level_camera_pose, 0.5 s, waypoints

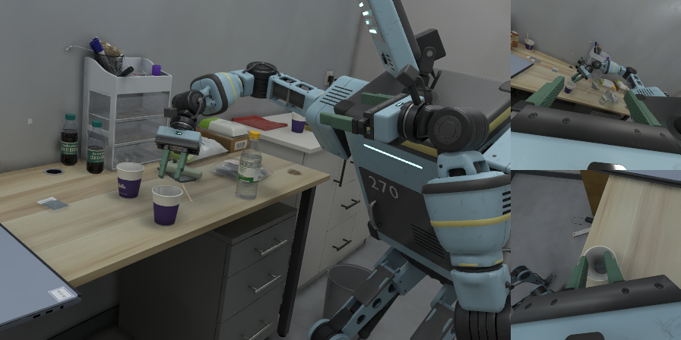R -160 415 1180, -8 77 -64, -99 0 12, 30. L 190 139 884, -68 7 73, 69 -28 67, 110. Camera 547, 4 30 95, 99 -14 0
R460604545492577436401500512030 L547535471432507573569472567110

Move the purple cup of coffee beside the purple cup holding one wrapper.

R459593547492576436401500513089
